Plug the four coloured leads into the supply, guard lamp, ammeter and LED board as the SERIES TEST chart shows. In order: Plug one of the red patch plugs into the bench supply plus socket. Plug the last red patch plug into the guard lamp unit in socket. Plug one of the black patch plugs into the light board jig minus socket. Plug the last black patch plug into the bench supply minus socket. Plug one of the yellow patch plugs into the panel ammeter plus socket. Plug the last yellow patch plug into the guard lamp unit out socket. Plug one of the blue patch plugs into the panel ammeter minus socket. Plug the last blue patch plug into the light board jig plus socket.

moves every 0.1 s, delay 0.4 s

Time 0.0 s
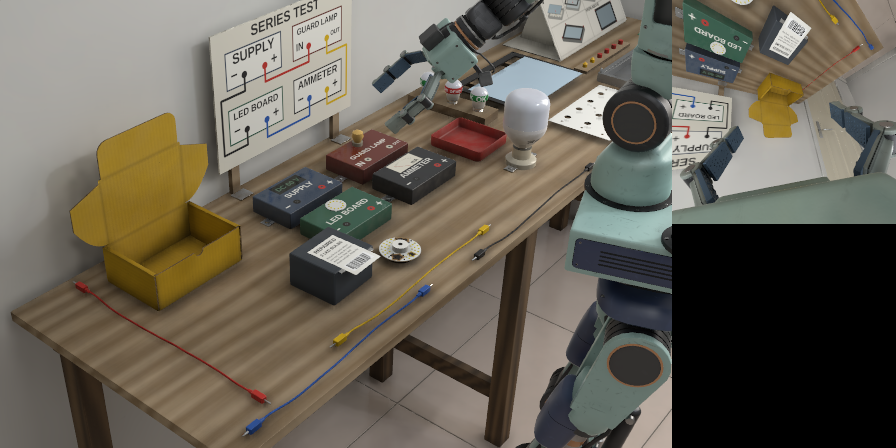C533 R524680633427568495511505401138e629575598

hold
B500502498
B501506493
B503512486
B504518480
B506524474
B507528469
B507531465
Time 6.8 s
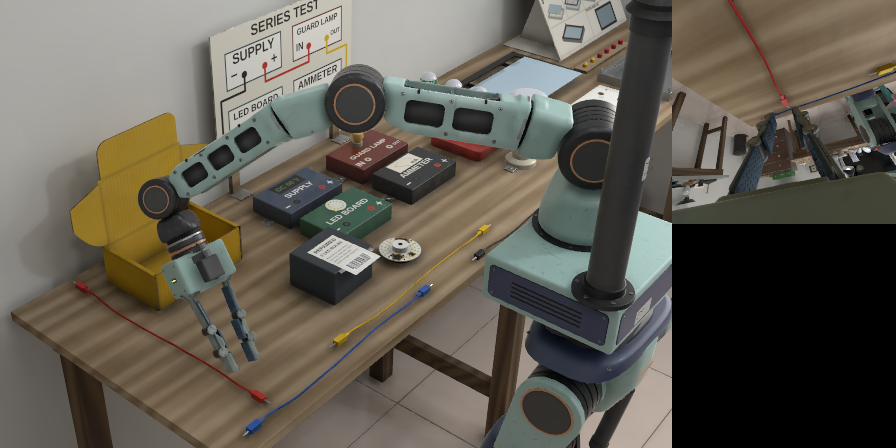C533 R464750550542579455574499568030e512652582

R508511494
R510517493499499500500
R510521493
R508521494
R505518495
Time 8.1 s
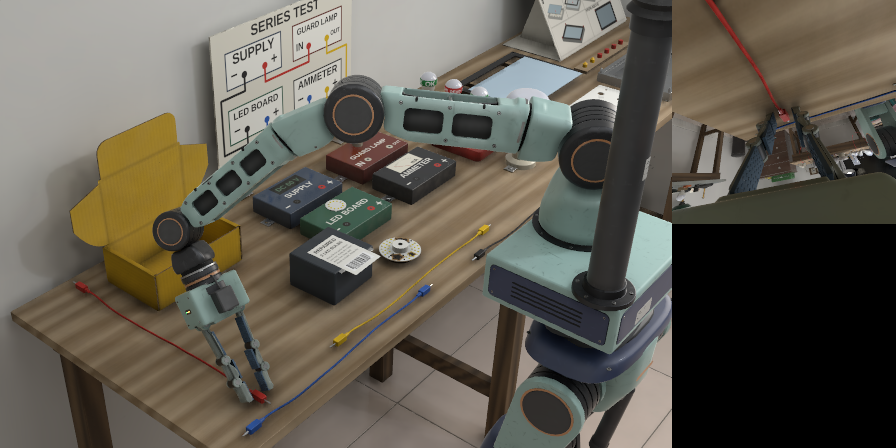C533 R469762546542578454573500568030e511656581

hold
hold
hold
R499496499
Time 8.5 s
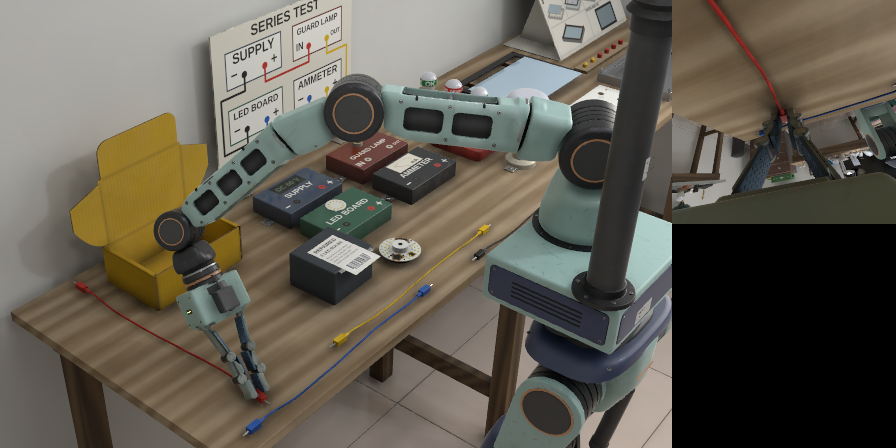C533 R470763546542579455573500568012e511656582

R500487498
R503471498502499499500
R508459497503497497500
R515455493505494496500
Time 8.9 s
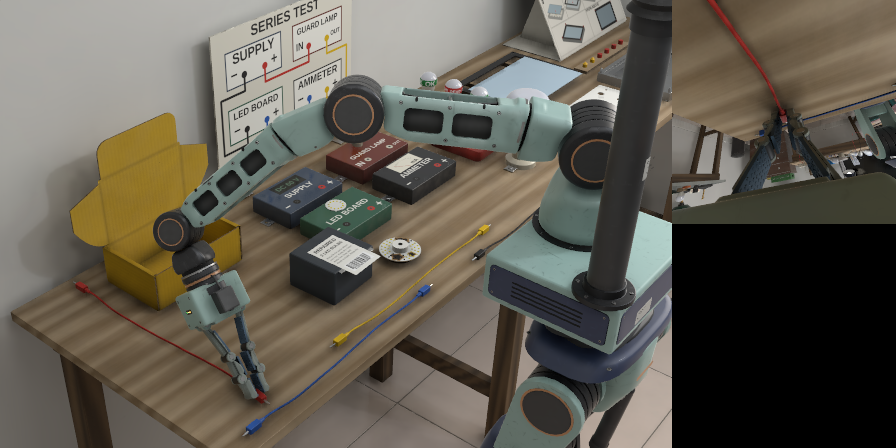C533 R470763546542579455573500568011e511656581

R522454490506492495500
R528455490508490495500
R531457491510488495500
R534460494511488496500
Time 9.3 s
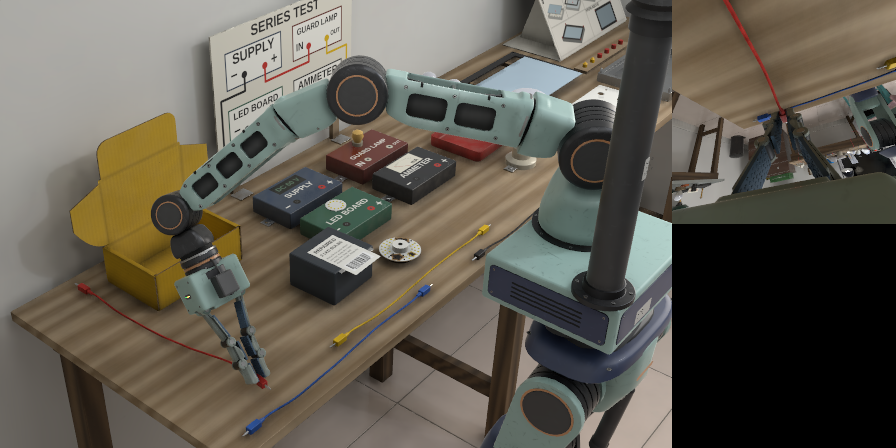C533 R471751545544579457572498569011e512646580

R536460498512488496500
R535462506513488497500
R533464514514488498500
R529467524515490500500
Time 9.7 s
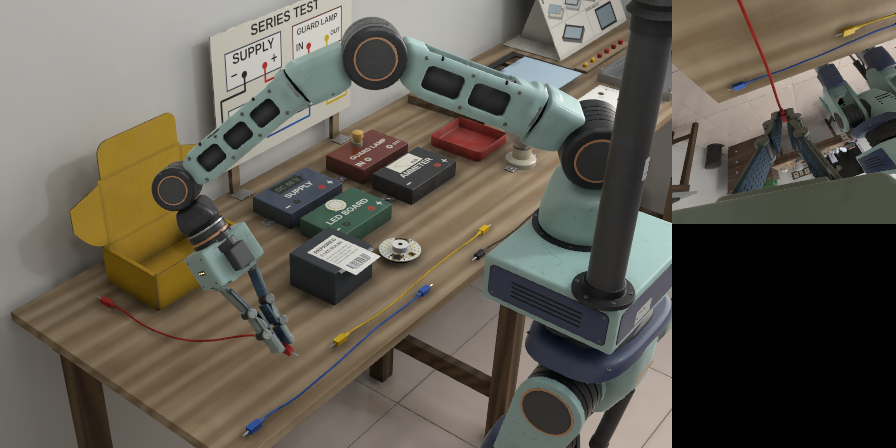C533 R482732541553580474561485578011e518628572

R524469534515491501500
R519472542514493502500
R514476546514494503500
R510480549513495504500
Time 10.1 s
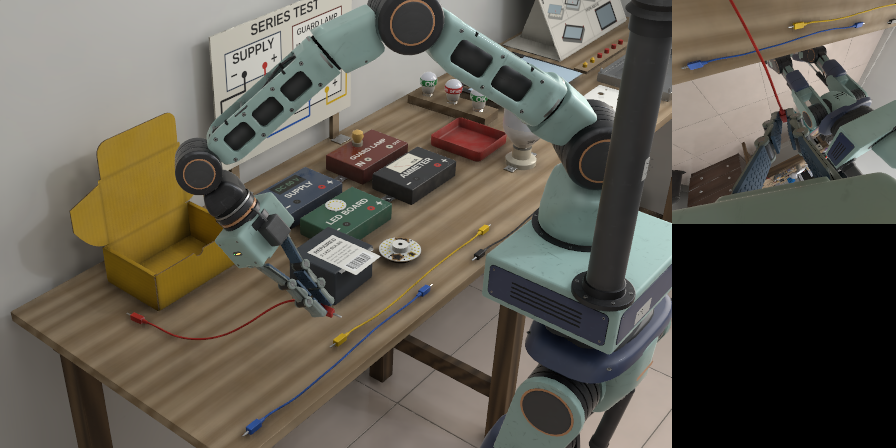C533 R498715543558581499546468582011e529610563

R507481551512496505500
R505483552511497506500
R503485553511497507500
R502486553510496508500
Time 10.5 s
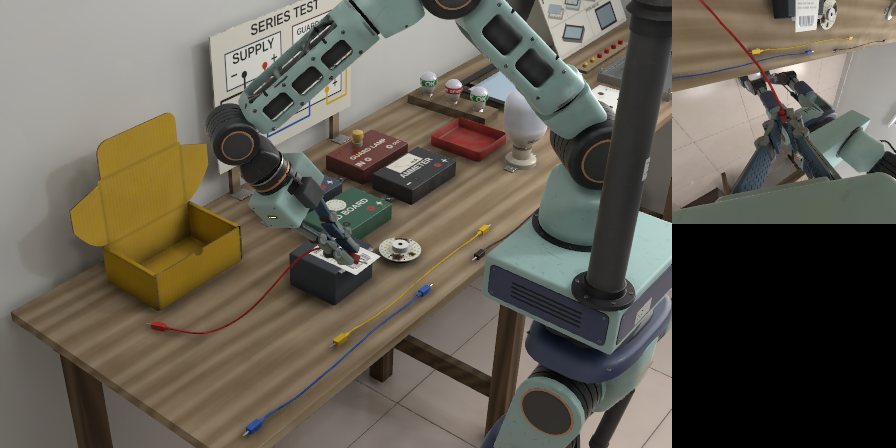C533 R507702560554581523539452579011e541597562

R500487552509496509500
R499488553509496510500
R498489553508496511500
R496489553507496513500
